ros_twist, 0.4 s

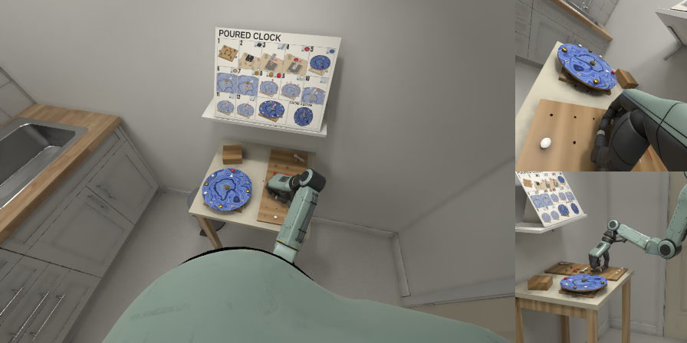R 515 -240 22, 0 0 -100, 86 50 0, 1, tips 22 39 128, 25 67 130, 8 53 84, -13 49 75. Base. Head -17 53. Camera 101 -23 822, 58 -18 -80, -30 -96 0

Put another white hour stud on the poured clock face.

twist: {linear: {x: 0.157, y: 0.158, z: 0.062}, angular: {x: 0.00, y: 0.00, z: 0.00}}
gripper: {position: 0.000}
thumb: {thumb_x: -0.002, thumb_y: -0.004, thumb_z: 0.003}
index: {index_x: 0.001, index_y: -0.001, index_z: 0.002}
middle: {middle_x: 0.000, middle_y: 0.000, middle_z: -0.009}
ring: {ring_x: 0.000, ring_y: 0.003, ring_z: -0.007}
cmd_vel: {linear: {x: 0.000, y: 0.000}, angular: {z: 0.000}}
head: {pan: 0.00, tilt: 0.00}
